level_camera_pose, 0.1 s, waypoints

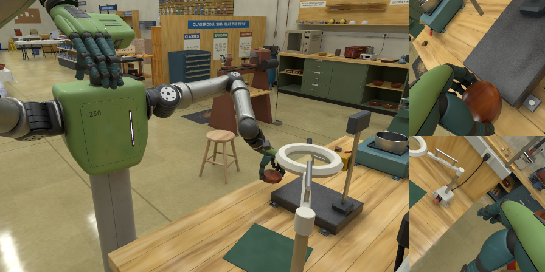R -212 106 586, 0 100 0, 82 0 -57, 96, tips 15 -12 123, 21 106 124, 4 106 125, -13 107 122, -28 104 102. L 259 558 1003, -2 100 -2, -95 -2 -32, 72, tips 15 -6 125, 21 -93 125, 4 -93 125, -12 -87 122, -27 -86 110. Camera 647, 0 37 93, 100 0 0
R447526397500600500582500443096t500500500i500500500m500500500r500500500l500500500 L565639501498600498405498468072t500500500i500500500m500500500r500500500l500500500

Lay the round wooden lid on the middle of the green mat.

L561638488496600496403496477057t502461493i499527499m501513499l499496499
